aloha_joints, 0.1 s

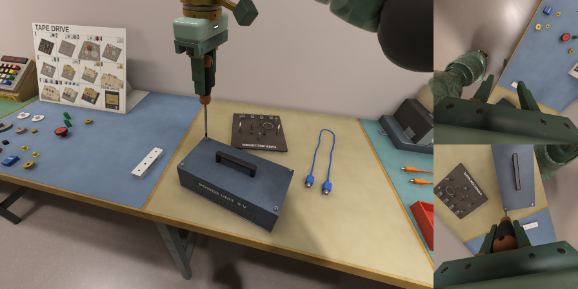R joints 132 -5 -103 48 -100 120 128, 576 25 1079, 1 1 -100, -89 45 0, 32. L joints 148 64 -101 101 -127 152 -113, 439 361 1123, -1 -1 -100, 100 0 -1, 50. Torso joints 215. Base. Head 0 43. Camera 205 0 1253, 73 0 -68, 0 -100 0
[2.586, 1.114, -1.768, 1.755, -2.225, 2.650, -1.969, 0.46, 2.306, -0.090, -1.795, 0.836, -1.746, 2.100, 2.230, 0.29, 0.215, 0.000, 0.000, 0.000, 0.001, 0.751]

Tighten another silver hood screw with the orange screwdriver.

[2.586, 1.114, -1.768, 1.756, -2.225, 2.650, -1.969, 0.46, 2.313, -0.090, -1.809, 0.837, -1.725, 2.085, 1.775, 0.00, 0.215, 0.000, 0.000, 0.000, 0.000, 0.752]
